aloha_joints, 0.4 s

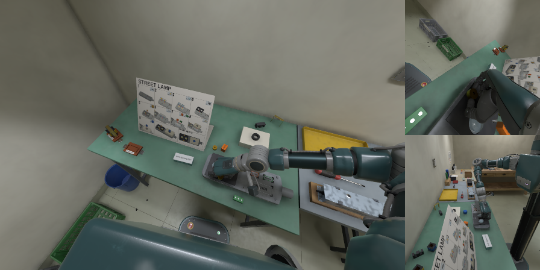R joints 82 47 -123 121 78 -24 -26, 332 -27 897, 3 2 -100, -10 99 2, 14, tips 17 27 106, 18 67 108, 6 45 69, -10 42 62, -21 41 56. Torso joints 800. Base. Camera 124 11 1511, 56 12 -82, 20 -98 0
[1.433, 0.815, -2.151, 2.113, 1.367, -0.421, -0.447, 0.15, 0.017, 0.027, 0.106, 0.018, 0.067, 0.108, 0.006, 0.045, 0.069, -0.010, 0.042, 0.062, -0.021, 0.041, 0.056, 0.800, 0.000, 0.000, 0.000]

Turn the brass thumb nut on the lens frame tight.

[1.433, 0.816, -2.151, 2.113, 1.366, -0.421, -0.447, 0.09, 0.003, 0.031, 0.107, 0.030, 0.062, 0.108, 0.006, 0.045, 0.068, -0.010, 0.042, 0.061, -0.021, 0.041, 0.056, 0.800, 0.000, 0.000, 0.000]
